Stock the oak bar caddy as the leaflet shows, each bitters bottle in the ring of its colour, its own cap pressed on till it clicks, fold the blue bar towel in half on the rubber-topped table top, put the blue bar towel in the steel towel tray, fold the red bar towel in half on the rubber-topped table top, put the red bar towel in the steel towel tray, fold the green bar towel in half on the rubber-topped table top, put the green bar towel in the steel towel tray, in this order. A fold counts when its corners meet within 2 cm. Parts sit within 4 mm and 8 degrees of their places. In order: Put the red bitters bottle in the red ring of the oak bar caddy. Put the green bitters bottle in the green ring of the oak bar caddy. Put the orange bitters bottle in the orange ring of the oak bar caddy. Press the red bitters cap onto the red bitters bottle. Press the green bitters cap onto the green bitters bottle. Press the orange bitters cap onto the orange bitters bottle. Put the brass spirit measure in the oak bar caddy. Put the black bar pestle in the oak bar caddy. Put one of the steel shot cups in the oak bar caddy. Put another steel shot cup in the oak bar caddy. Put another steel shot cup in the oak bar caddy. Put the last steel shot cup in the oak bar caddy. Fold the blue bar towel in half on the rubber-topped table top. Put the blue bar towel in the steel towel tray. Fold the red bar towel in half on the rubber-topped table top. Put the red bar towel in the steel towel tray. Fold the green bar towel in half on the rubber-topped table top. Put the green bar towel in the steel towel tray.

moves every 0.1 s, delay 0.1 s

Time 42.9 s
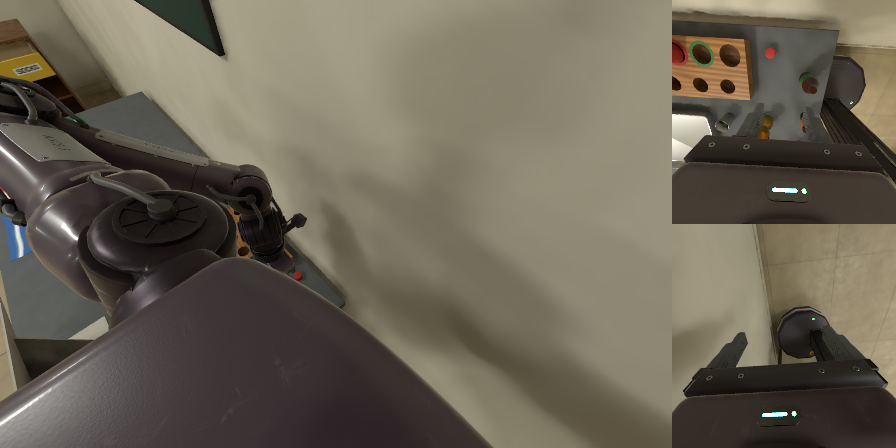C554 R601641162500600500426500433110e564516128 L468656322499600501566502425056e406546317 E548554

L518516484
L517519487
L513519490
L509515493
L506509495
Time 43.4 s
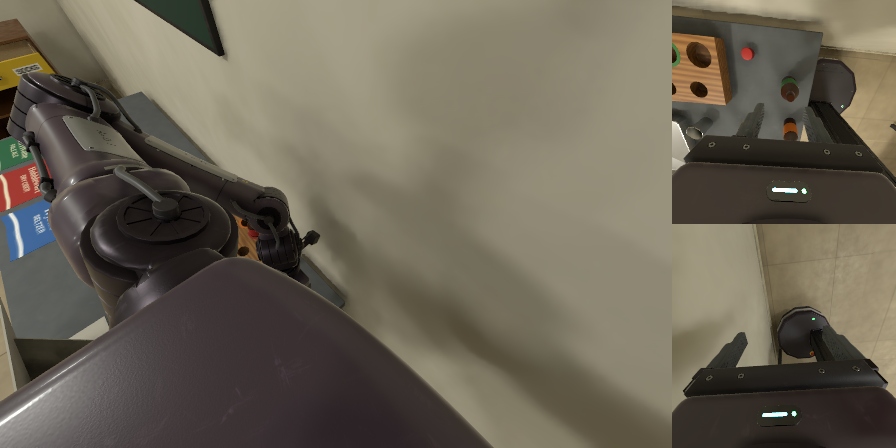C554 R601641162500600500426500433110e564516128 L476665315500600500568500427056e416552329 E548554

L503505497
L501502498
hold
hold
L499500500
L499502500
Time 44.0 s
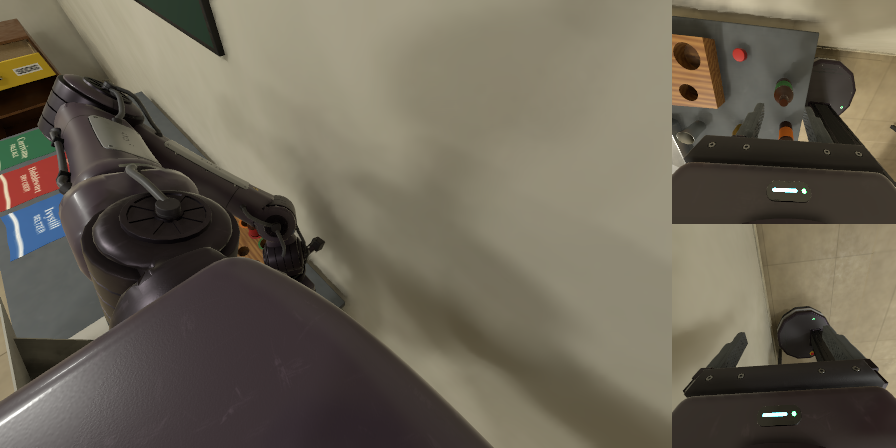C554 R601641162500600500426500433110e564516128 L479668313500600500568500427056e420554332 E548554

L499505499500500500497
L499509499500500500497
L499514500
L499519500
L499523500500500500497
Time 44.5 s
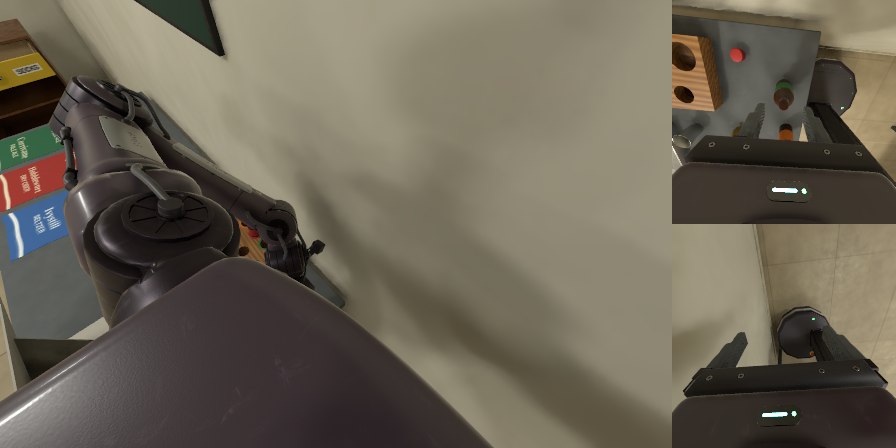C554 R601641162500600500426500433110e564516128 L478673314500600500568500427053e422556334 E548554

L499524499
L499523500
L499520500
L499516499
L499510499
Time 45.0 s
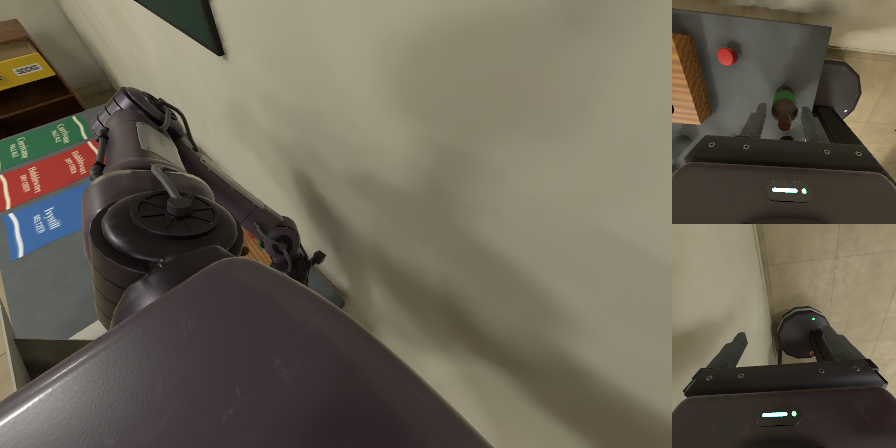C554 R601641162500600500426500433110e564516128 L478685314500600500568500427050e429562338 E548554

L499506499
hold
hold
L499499500500500500494
hold
L500500499501500500494
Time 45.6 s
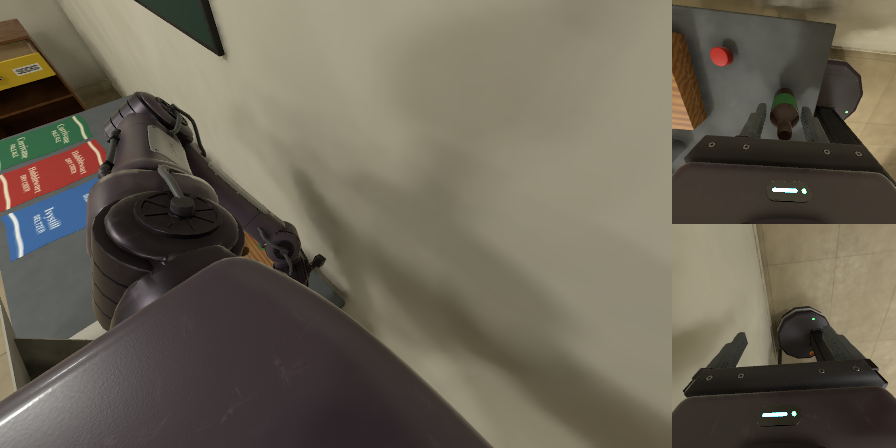C554 R601641162500600500426500433110e564516128 L478688314500600500568500427050e431564339 E548554

L500500499
hold
L499499500500500500494
hold
L499500500500500499494
hold
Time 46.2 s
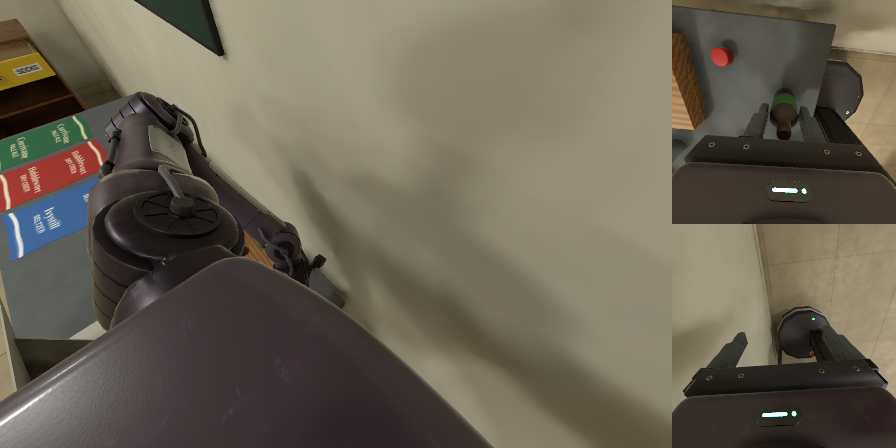C554 R601641162500600500426500433110e564516128 L478688314500600501568501427043e431564339 E548554

L499500499500500500494
hold
L499500499500500500494
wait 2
L499497499
L499495499
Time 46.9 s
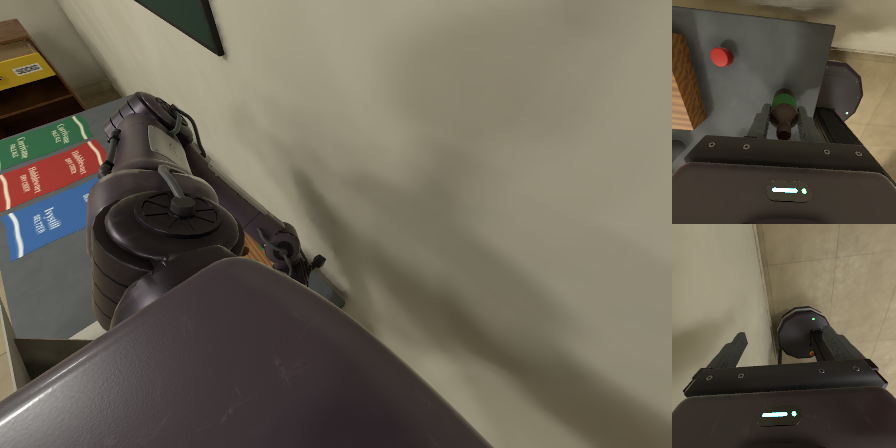C554 R601641162500600500426500433110e564516128 L478688313500600501568500427037e431564339 E548554

L499490500
L499485501
L500480500499501500500
L499476500
L497472504
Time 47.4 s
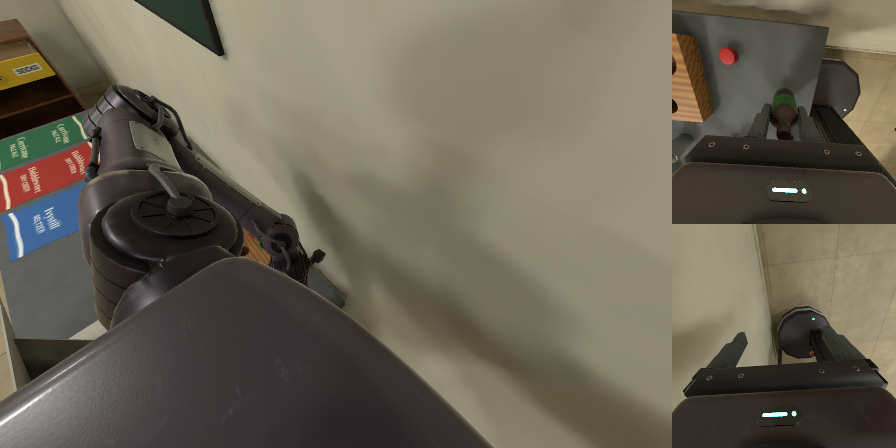C554 R601641162500600500426500433110e564516128 L478681313500600500568500426037e427560337 E548554

L493471509
L486479520
L480490530
L478497535e482491482
L477499536
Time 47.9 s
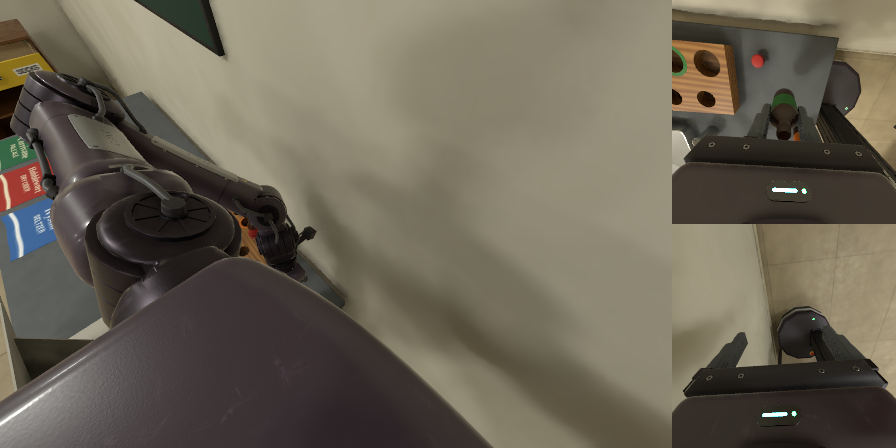C554 R601641162500600500426500433110e564516128 L472670324500600499568500426037e416551329 E548554

L477499536
L477499536
L477500536
L477500535
L477499535
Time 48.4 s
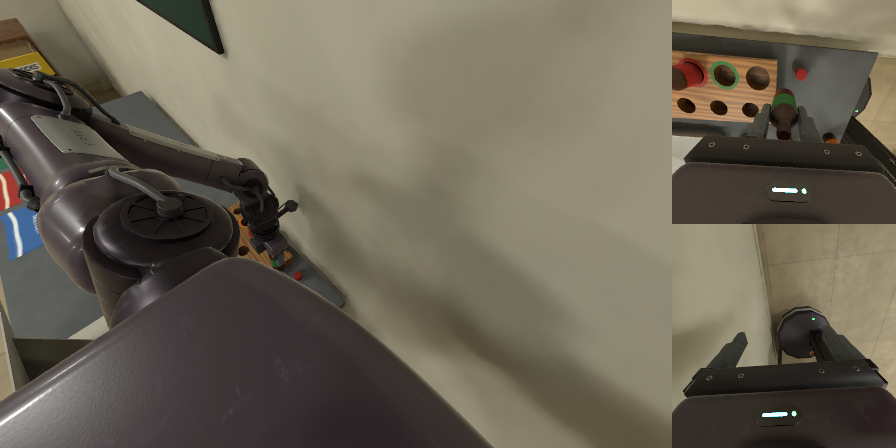C554 R601640162500600500426500433110e563516128 L460670344500600499568499426037e411548323 E548554

L477499535
L479499533e500504501
L481499529
L484500525
L487503520
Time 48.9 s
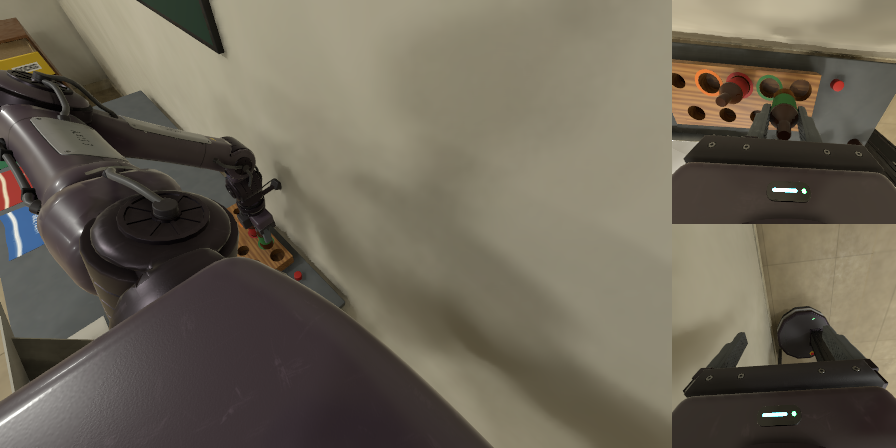C554 R601640162500600500426500433110e563516128 L448669362500600499568499426037e411548323 E548554

L492507513
L495510506
L498508501
L499505499
hold
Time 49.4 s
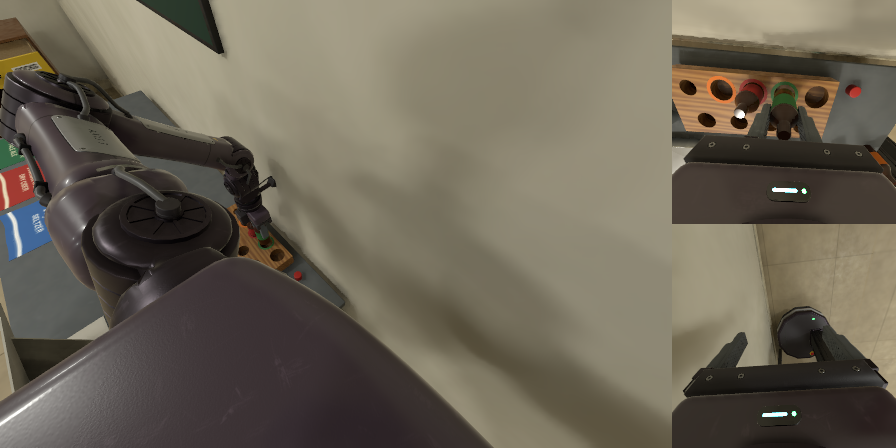C554 R601640162500600500426500433110e563516128 L445674368500600499568500426037e414550326 E548554

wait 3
L500499499
L500500499
L500501499
L500502498
L501503498501499500500
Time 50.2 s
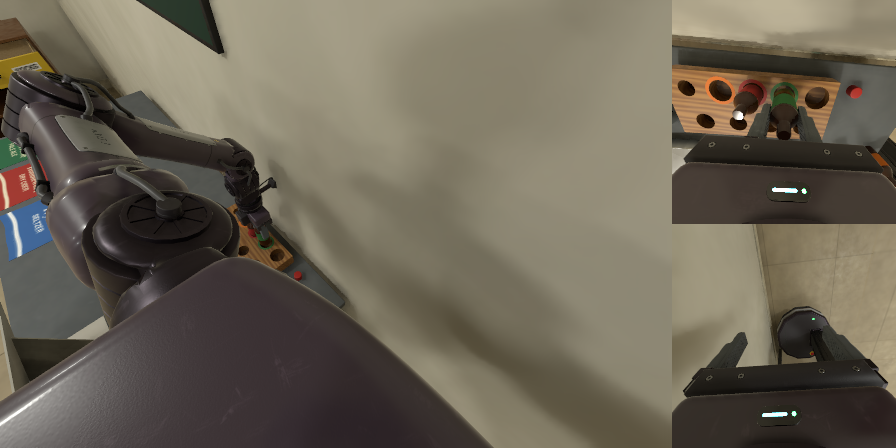C554 R601640162500600500426500433110e563516128 L445675368500600499568500426037e415550327 E548554

L500504499
L500504499
L500504499
L500505499
L499504499
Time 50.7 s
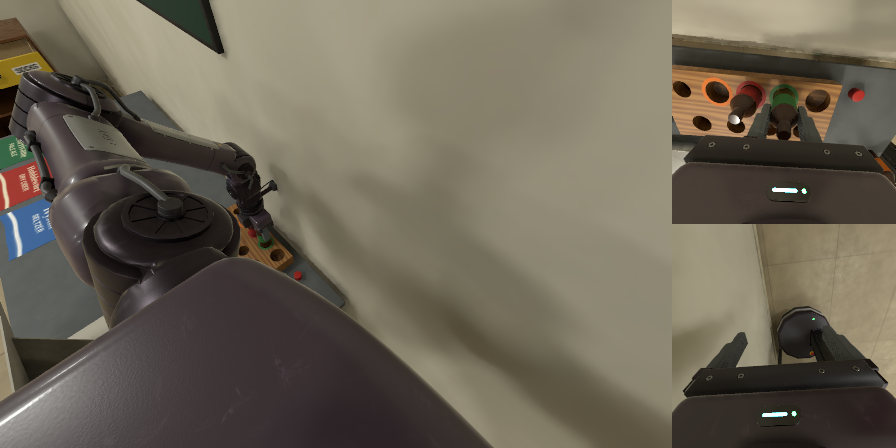C554 R601640162500600500426500433110e563516128 L446678368500600500568500427037e416551328 E548554

L499504499
L500504499
L500504499
L500504498
L500504498
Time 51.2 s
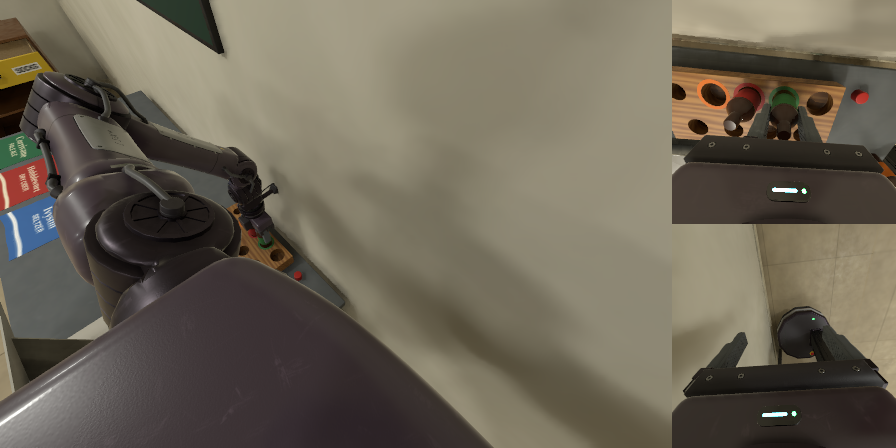C554 R601640162500600500426500433110e563516128 L445681368500600500568500427037e418552330 E548554

L499504499
L499504499
L500503499
hold
L500500499
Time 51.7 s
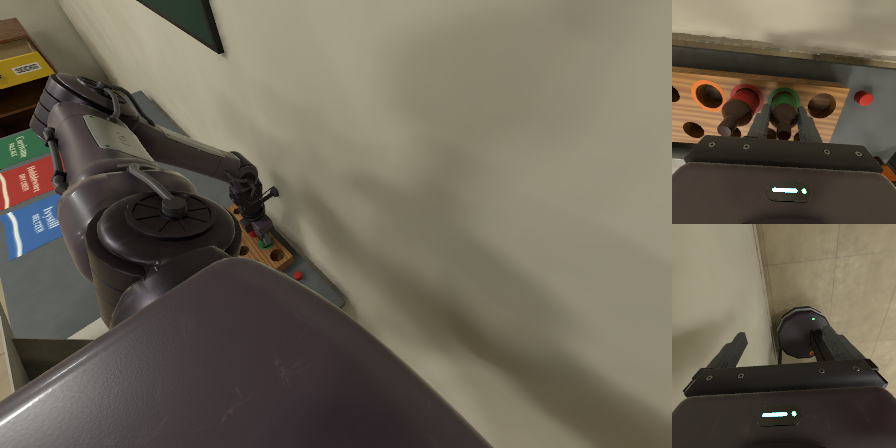C554 R601640162500600500426500433110e563516128 L445683367500600500568500427037e419553331 E548554

hold
hold
L500500499500500500510
L500500499500500500507
hold
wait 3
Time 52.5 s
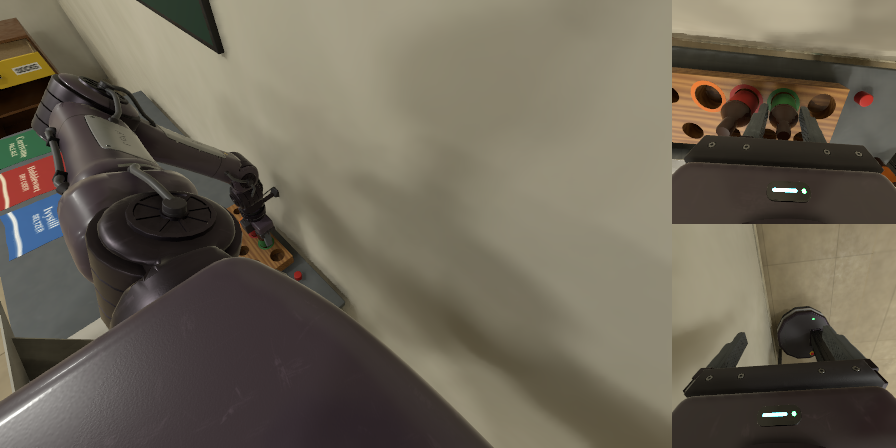C554 R601640162500600500426500433110e563516128 L446684367500600500568500427044e419553331 E548554

L499498499
L499495499
L500490500
L500485499
L499480499
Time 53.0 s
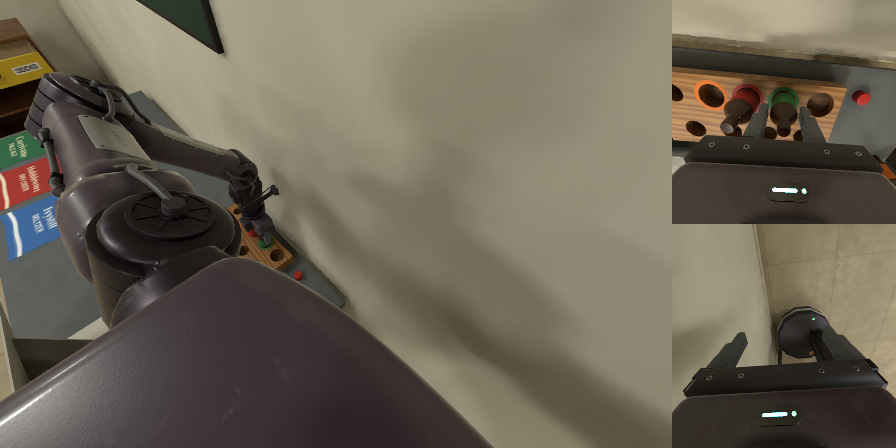C554 R601640162500600500426500433110e563516128 L446681368500600500568500427044e418553330 E548554

L499476499
L499475499499500500500
L500478499
L500484499
L500489499
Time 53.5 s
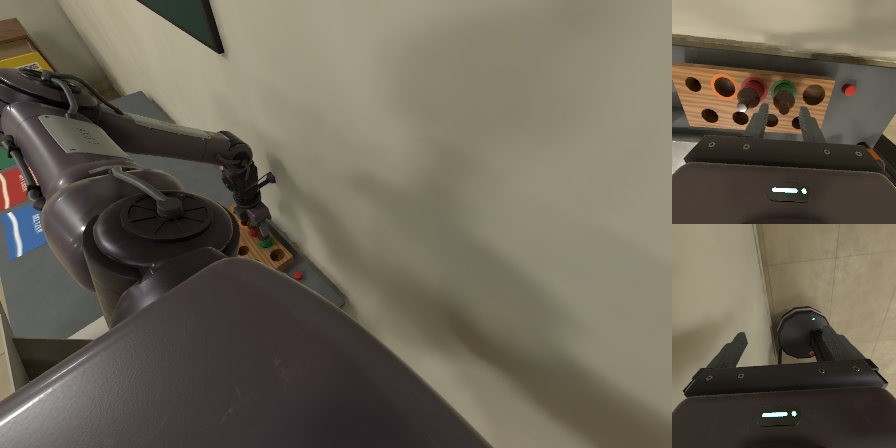C554 R601640162500600500426500433110e563516128 L446669368500600500568500427044e413549325 E548554

L499494499
hold
hold
L500499497
L501499494
L502499489e494500495
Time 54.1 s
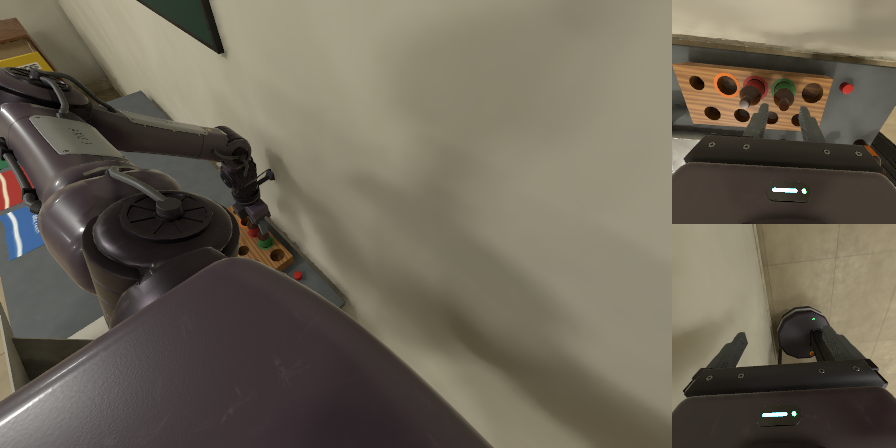C554 R601640162500600500426500433110e563516128 L446667367500600500568500427044e412548323 E548554

L503498484500500500503
L505497479
L505498473
L507497468
L508497463500500499505
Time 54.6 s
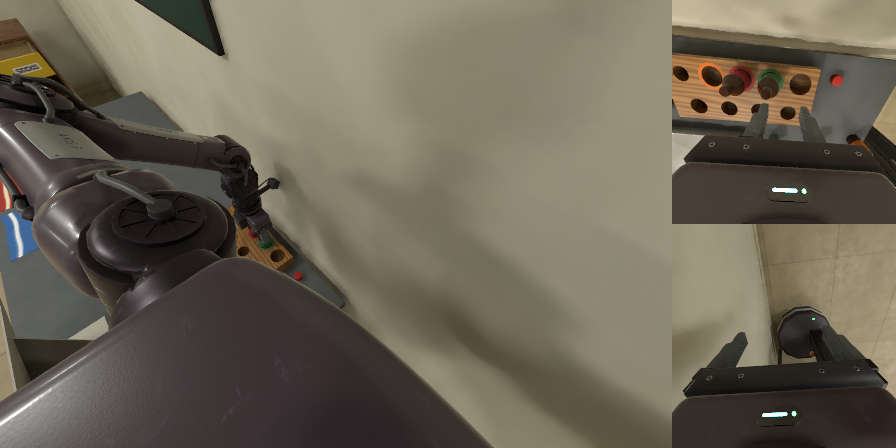C554 R601641162500600500426500433110e564516128 L448667358500600500568500427044e409547320 E548554

L508498459
L509498456500501500500e492495487
L509499454e493498488
L509500454500500500503
L508501454
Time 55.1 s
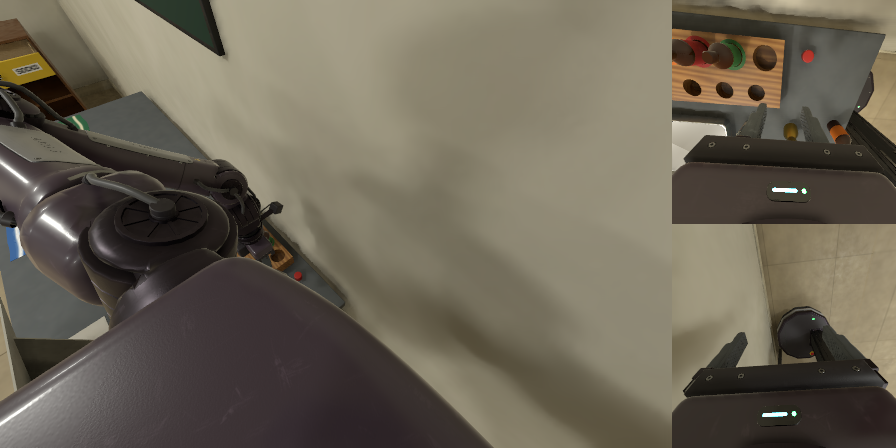C554 R601641162500600500426500433110e564516128 L453666336500600500568500426049e404545313 E548554

L507502454
L507503454
L506505455
L505505458e509497515
L504505462e513501520
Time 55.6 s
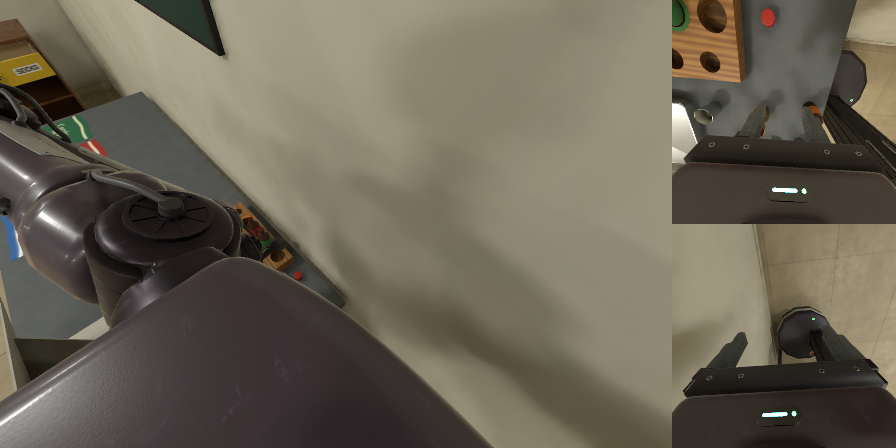C554 R601641162500600500426500433110e564516128 L457668311500600500568500427052e404543313 E548554

L504506467e514506521
L503505473e514509519
L501504478e513509516
L501503482e510509512
L501502488e508506509
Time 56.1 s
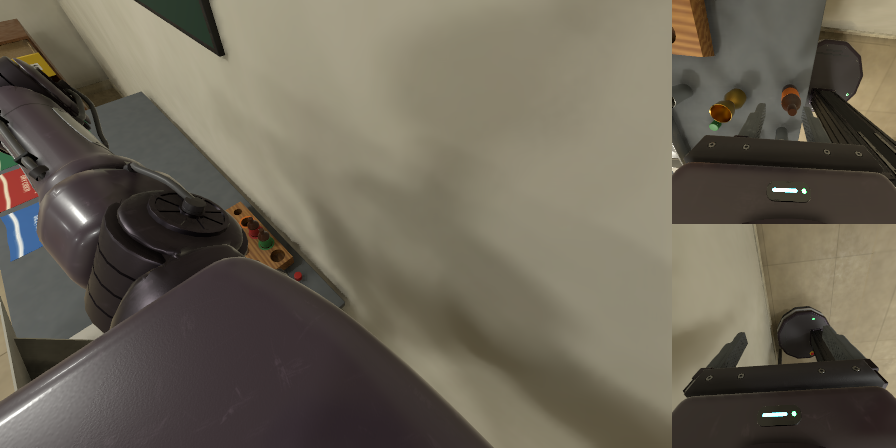C554 R601641162500600500426500433110e564516128 L459671294500600500568500427052e411546324 E548554

L500501493
hold
hold
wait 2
L499502499
L500504499
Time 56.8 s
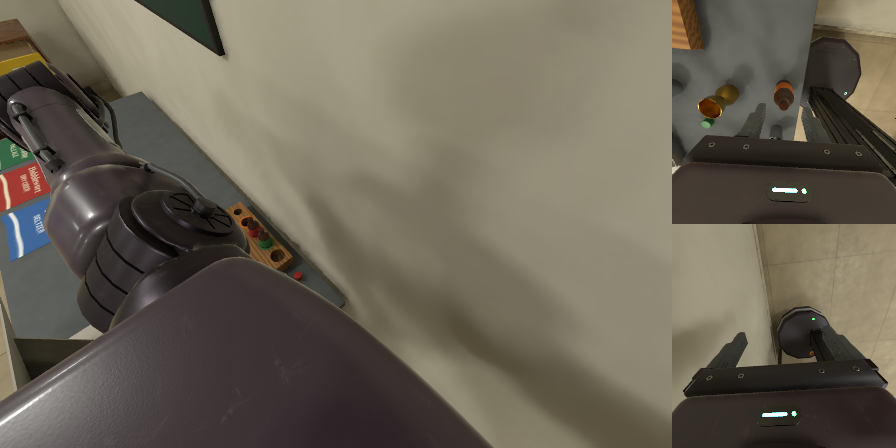C554 R601641162500600500426500433110e564516128 L459671290500600500568500427052e414547326 E548554

L500508499
L499512500
L499516500
L499519500
L499521500
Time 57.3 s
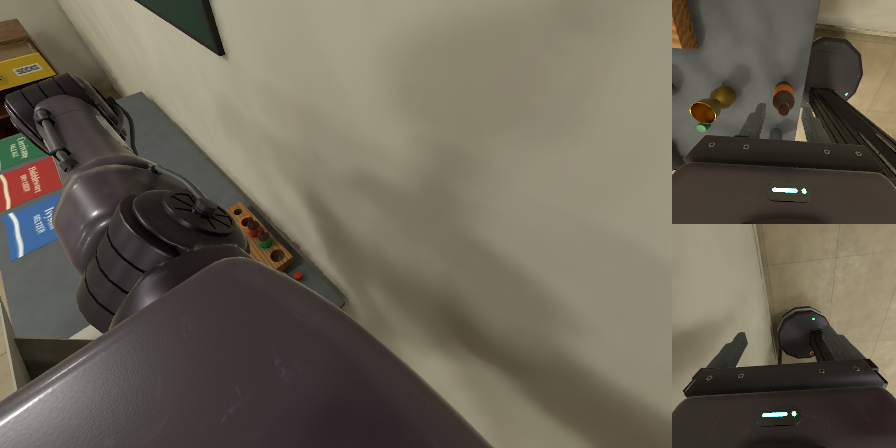C554 R601641162500600500426500433110e564516128 L459677290500600500568500427052e417553330 E548554

L499520500
L500517499
L500513499
L499509500
L499505500
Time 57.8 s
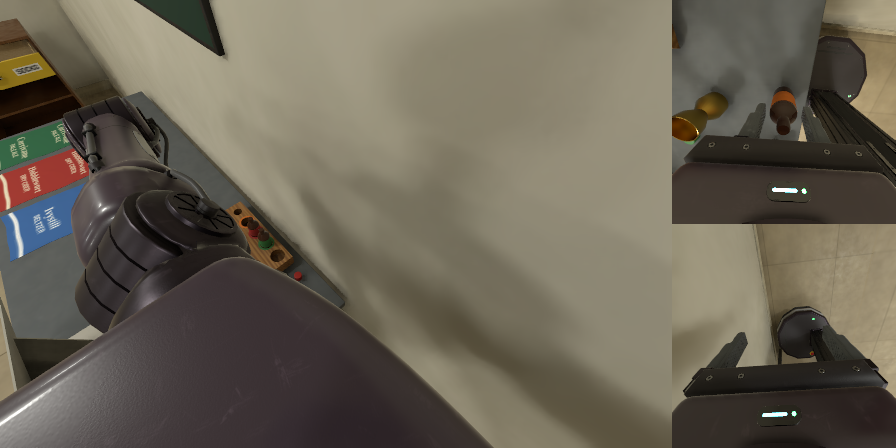C554 R601641162500600500426500433110e564516128 L459687290500600500568500427052e422562333 E548554

L499502500
hold
L500500499501500500494
hold
L499500499500500500494
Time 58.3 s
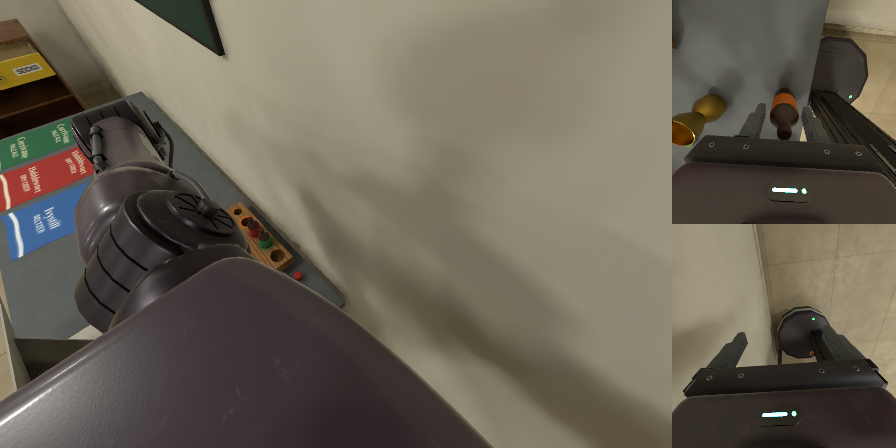C554 R601641162500600500426500433110e564516128 L459688290500600500568500427052e423563334 E548554

hold
hold
L499500500500500500494
hold
L499499500500500500494
hold
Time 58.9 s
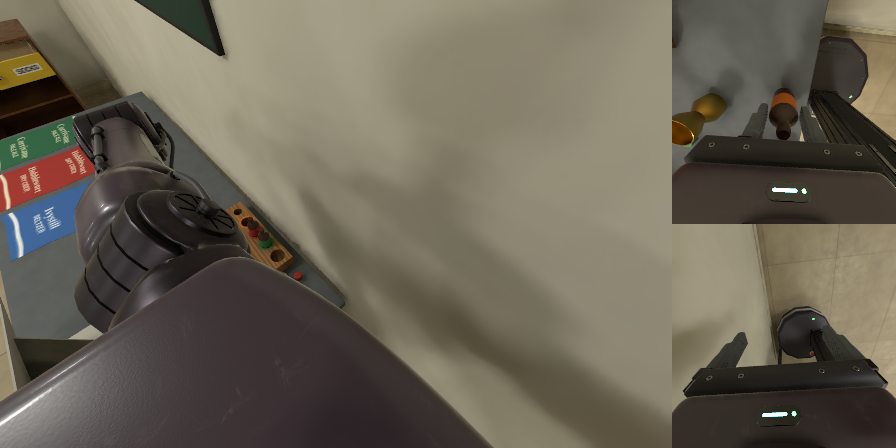C554 R601641162500600500426500433110e564516128 L459688290500600500568500427046e423563334 E548554

L500500500
L500500500500500500494
hold
L499500500500500500494
L500500499500500499494
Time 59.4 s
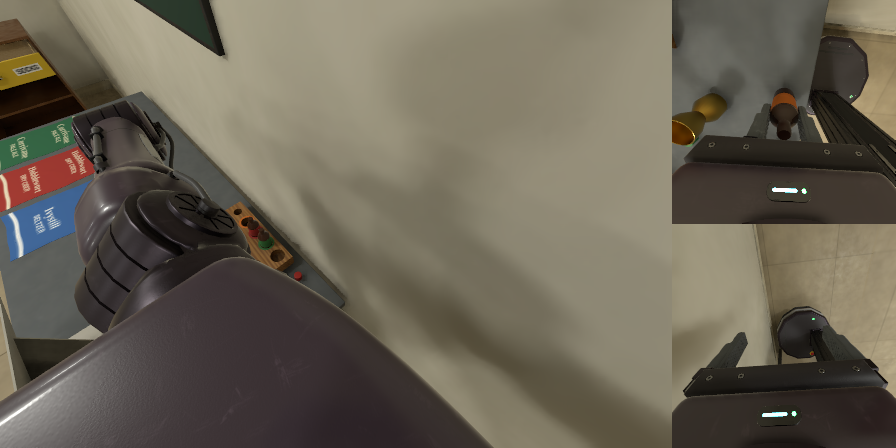C554 R601641162500600500426500433110e564516128 L459688290500600500568500427037e423563334 E548554

hold
L500500499500500500494
hold
hold
L499498500
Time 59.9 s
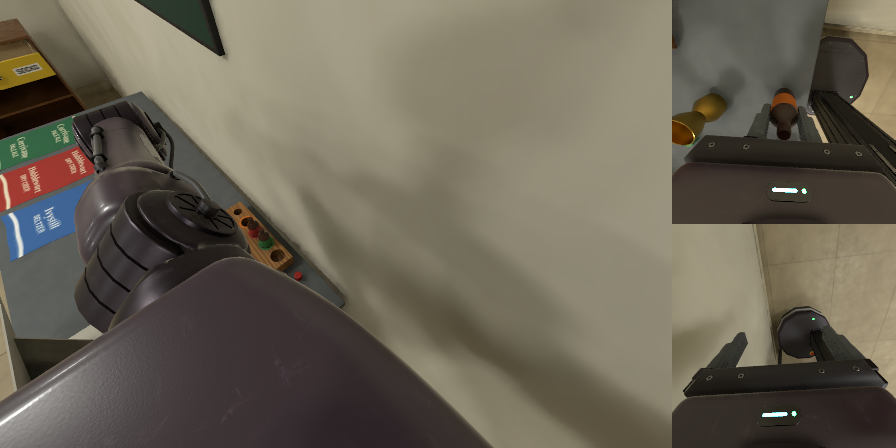C554 R601641162500600500426500433110e564516128 L459688290500600500568500427037e423563334 E548554

L499495501
L499490502
L499485504
L499482510
L499480516
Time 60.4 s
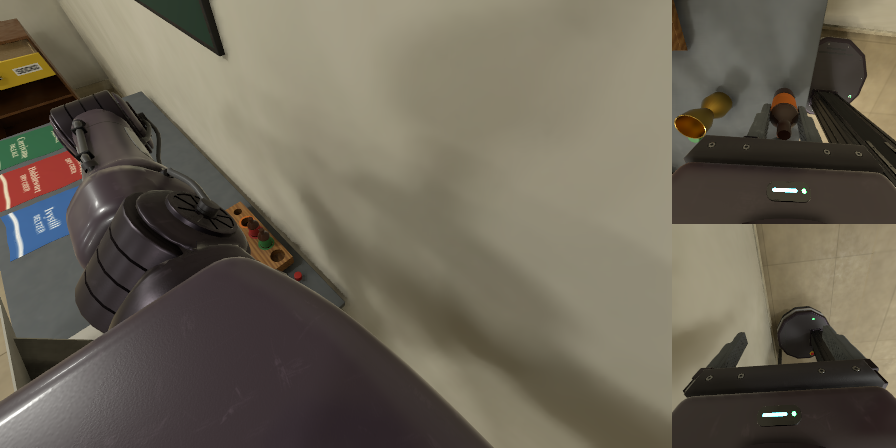C554 R601641162500600500426500433110e564516128 L459683291500600500568500427037e421559332 E548554

L497482524
L496486532
L496488538
L496488541
L493488542
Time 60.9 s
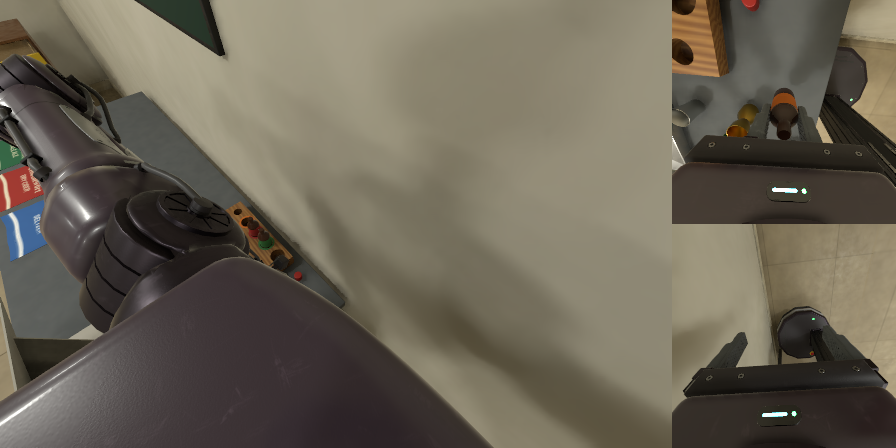C554 R601641162500600500426500433110e564516128 L458675308500600500568500427037e413546325 E548554

L490490541
L484493539
L478496537500500500500
L474498536
L473499535
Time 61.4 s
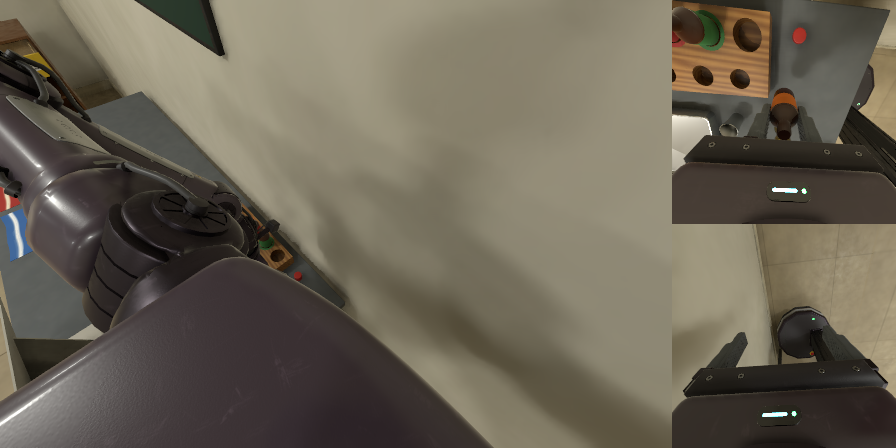C554 R601641162500600500426500433110e564516128 L449671330500600500568500427037e409539319 E548554

L472499534
L472499534
L472499534
L473499534
L473498534
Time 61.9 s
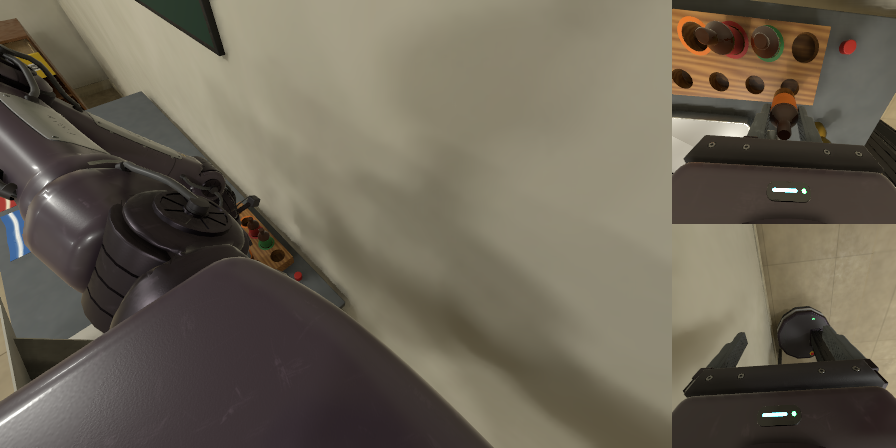C554 R601641162500600500426500433110e564516128 L434671349500600500568499427037e409537318 E548554

L473498534
L473499534
L473499534
L477498536
L485498537
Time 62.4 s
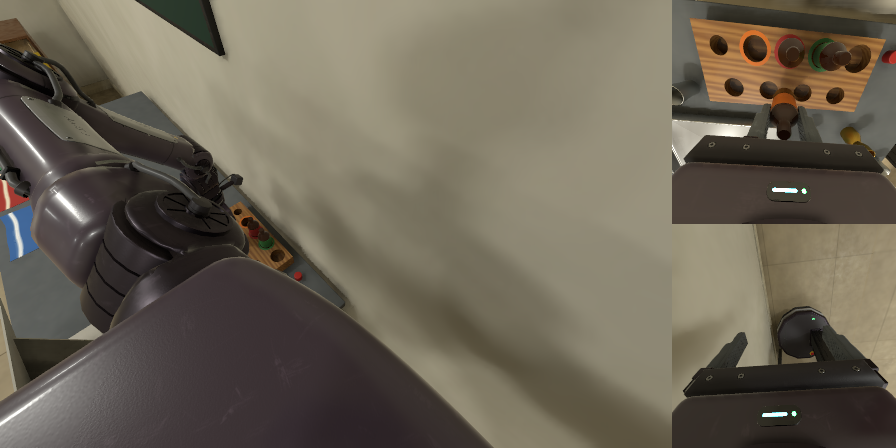C554 R601641162500600500426500433110e564516128 L420671369500600500568499427037e411541322 E548554

L499499535
L512498532
L517499527
L516501520
L511506513
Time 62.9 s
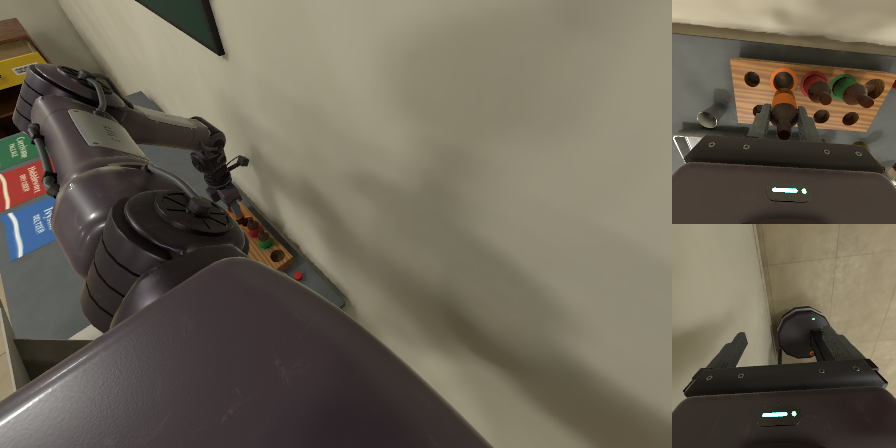C554 R601641162500600500426500433110e564516128 L422671386500600500568499427037e418550329 E548554

L506510507
L502509501
L500505499
hold
hold
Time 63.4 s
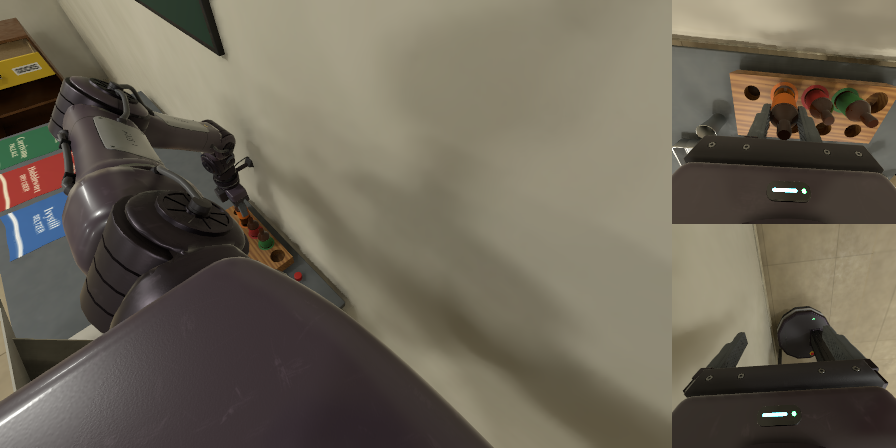C554 R601641162500600500426500433110e564516128 L425675389500600500568500427037e422555333 E548554

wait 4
L500498498
hold
hold
hold
L500499499
L500500499
L500502499
L500503499
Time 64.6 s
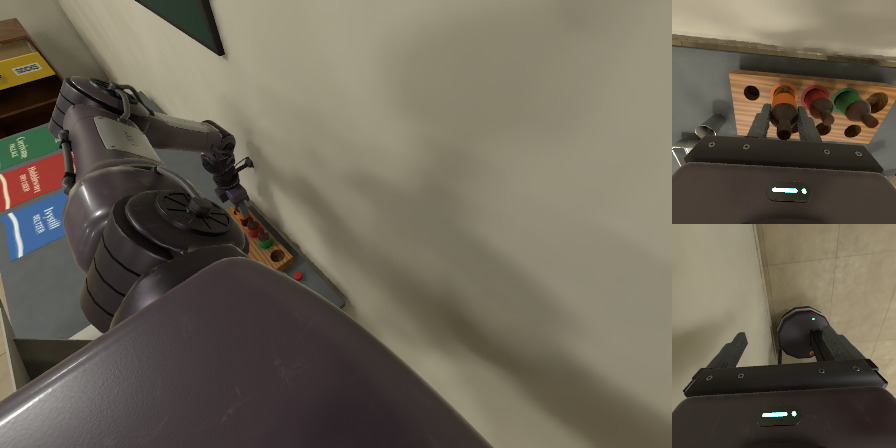C554 R601641162500600500426500433110e564516128 L425676389500600500568500427037e422555333 E548554

L500504498
L500504498
L501504499
L501503500
L500503499
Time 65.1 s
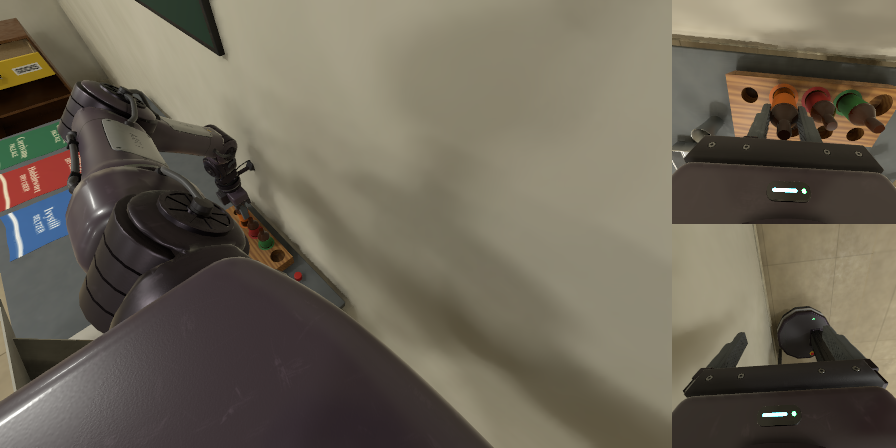C554 R601641162500600500426500433110e564516128 L425679389500600500568500427037e423557334 E548554

L499504499
L500504499
L500504498
L500504498
L500504499
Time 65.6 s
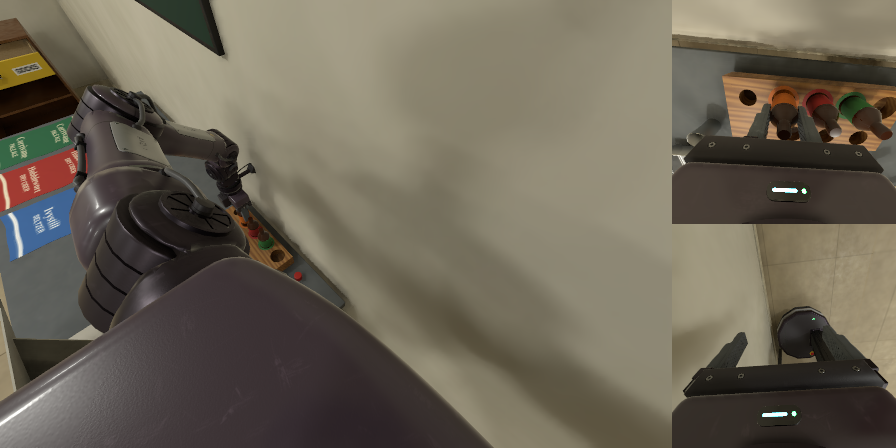C554 R601641162500600500426500433110e564516128 L425681389500600500568500427037e424559334 E548554

L500503499
L500503499
L500503499
L500502498
hold
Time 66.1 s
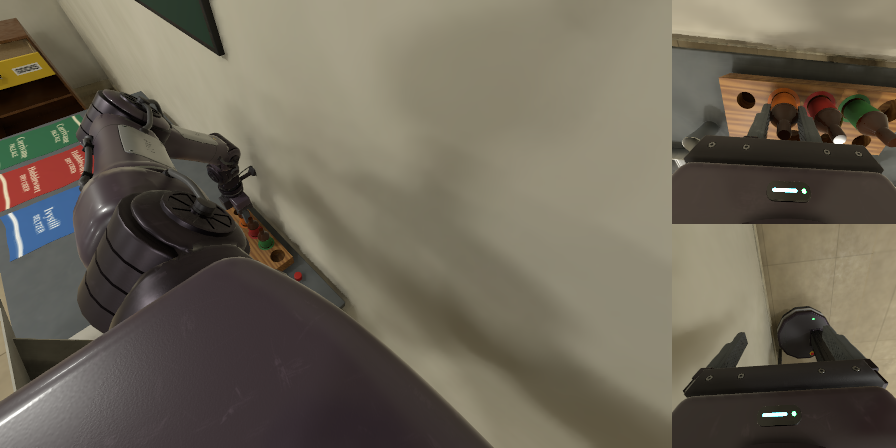C554 R601641162500600500426500433110e564516128 L425684389500600500568500427037e425561335 E548554

L499500499
hold
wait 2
L500500499500500500510
L500500499500500500507
hold
